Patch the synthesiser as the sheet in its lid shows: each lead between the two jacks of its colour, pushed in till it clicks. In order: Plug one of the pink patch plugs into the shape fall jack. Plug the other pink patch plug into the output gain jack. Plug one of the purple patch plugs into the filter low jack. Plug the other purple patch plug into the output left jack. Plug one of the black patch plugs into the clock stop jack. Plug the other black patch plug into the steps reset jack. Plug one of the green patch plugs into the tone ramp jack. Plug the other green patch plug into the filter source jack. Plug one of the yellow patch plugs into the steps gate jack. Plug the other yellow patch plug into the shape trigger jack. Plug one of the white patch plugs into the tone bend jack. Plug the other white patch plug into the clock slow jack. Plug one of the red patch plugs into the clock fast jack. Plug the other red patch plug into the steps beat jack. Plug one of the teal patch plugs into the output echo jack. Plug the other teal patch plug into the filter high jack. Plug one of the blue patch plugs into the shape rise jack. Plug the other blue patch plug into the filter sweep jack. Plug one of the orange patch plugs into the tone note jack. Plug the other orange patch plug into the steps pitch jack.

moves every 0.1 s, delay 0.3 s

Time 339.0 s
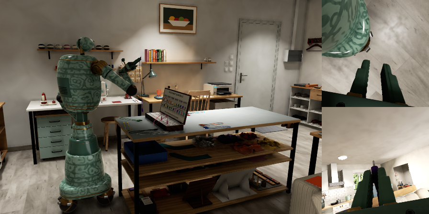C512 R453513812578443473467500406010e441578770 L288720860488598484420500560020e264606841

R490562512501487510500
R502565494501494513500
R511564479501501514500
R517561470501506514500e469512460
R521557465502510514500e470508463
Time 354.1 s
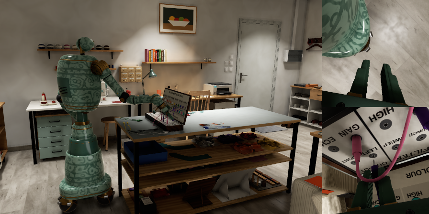C512 R529635761563577508486500599011e425593779 L288720860488598484420500560020e264606841

R499505500
R500505500
R500505500
R499507499
R500508499
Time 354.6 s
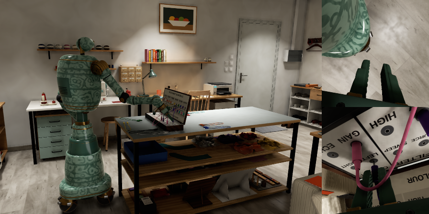C512 R529637761563577508487500599011e425593779 L288720860488598484420500560020e264606841

R500507500
R500509500
R500511500
R500512499
R500511499
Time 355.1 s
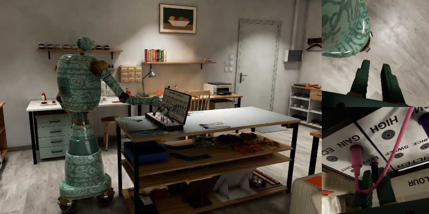C512 R529639761564577508487500599011e425594778 L288720860488598484420500560020e264606841

R500513499
R500516499
R502502499500500501500
R501502499500500502500
R501502499
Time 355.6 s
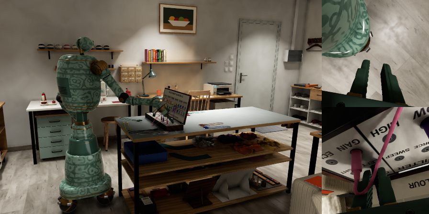C512 R529640761565576508487500599011e424594777 L287720860488598484420500560020e264606841

hold
hold
hold
R501500500
hold
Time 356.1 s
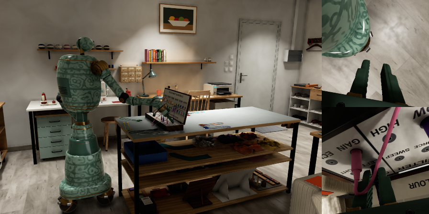C512 R529640761564577509486500599011e425594777 L288720860488598484420500560020e264606841

hold
hold
R500500500
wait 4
R500500500500500500510
hold
hold
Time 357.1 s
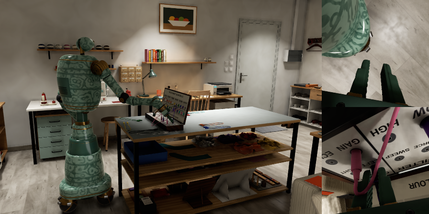C512 R529640761563577508487500599011e425594778 L288720860488598484420500560020e264606841

hold
R496495499
R490488498500500501500
R480477496500499501500
R469465493501499499503
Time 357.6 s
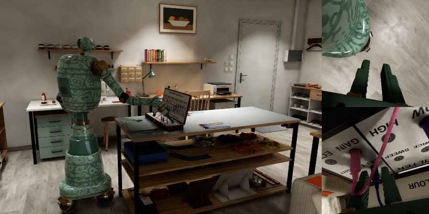C512 R528639761563577508487500599021e424594778 L288720860488598484420500560020e264606841

R461464484501497496500
R457469473501495493500
R456476464502493491500
R457480459503492490500e476512481
R458481457503492490500e479509475
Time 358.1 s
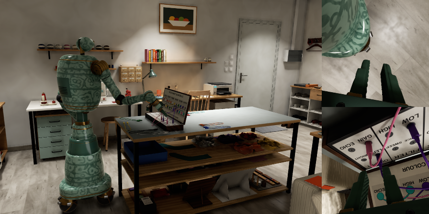C512 R511623754567573512482500598024e413600782 L288720860488598484420500560020e264606841

R460481456503492490500e480507468
R467475453502495493500e487503462
R478467451500501498500e498497458
R494460454499507505500e512489456
R510456460498513512500e527480455
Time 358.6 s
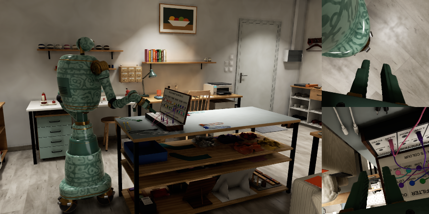C512 R490612730576560524470500595024e402605767 L288720860488598484420500560020e264606841

R523456467497517517500e539470458
R532457474498519520500e548459463
R535460480499521521500e552451471
R534465485500522520500
R531472491502523518500
